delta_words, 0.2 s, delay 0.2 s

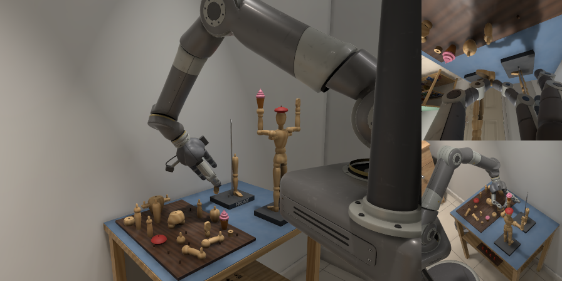R 5 317 943, 56 81 17, -23 -5 97, 2, tips 0 -14 176, 30 97 175, 0 11 178, -30 109 169. Camera 454, -1 19 98, 100 3 0

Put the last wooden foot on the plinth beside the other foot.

R right 28 down 27 away 46 ccw 18 close 2t500510496i500498501m500485493r500495503
